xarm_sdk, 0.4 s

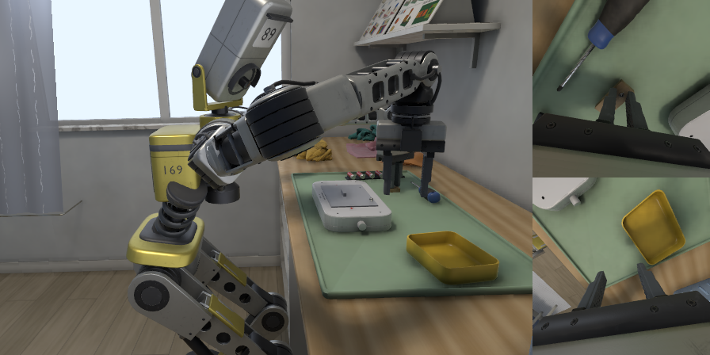R 398 -311 163, -1 0 -100, 96 -28 -1, 52. L 541 160 31, 0 0 -100, -87 -49 0, 17. Base. Camera 136 -999 383, 1 96 -27, 100 -2 -2
right.set_servo_cartesian([398.1, -311.2, 163.2, -179.6, 0.0, 73.8])
right.set_gripper_position(404)
left.set_servo_cartesian([541.4, 160.4, 31.1, -179.9, 0.1, -60.6])
left.set_gripper_position(131)
base.move(0.0, 0.0, 0.0)

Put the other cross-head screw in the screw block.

right.set_servo_cartesian([398.4, -311.2, 163.0, -179.6, -0.1, 73.8])
left.set_servo_cartesian([534.0, 147.6, 85.1, -179.9, 0.1, -60.6])
base.move(-0.2, 0.0, 0.0)
